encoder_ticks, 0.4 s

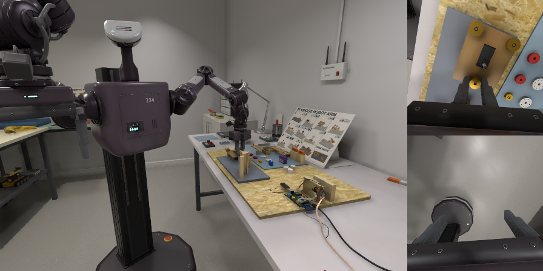R joints -12 139 27 106 -80 48 128, 425 -323 298, 0 0 -100, 0 -100 0, 110. L joints 40 126 -60 130 -62 12 92, 236 473 73, 0 0 -100, 23 97 0, 21. Torso joints 590. Base. Camera 847 -339 410, -72 66 -23, 68 73 -3
1909,3633,2351,3254,1133,2590,3502,110,2506,3480,1366,3532,1337,2180,3090,21,590,0,0,2048

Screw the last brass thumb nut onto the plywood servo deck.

1908,3634,2352,3253,1133,2591,3502,110,2451,3499,1389,3534,1380,2192,2530,0,590,0,0,2048
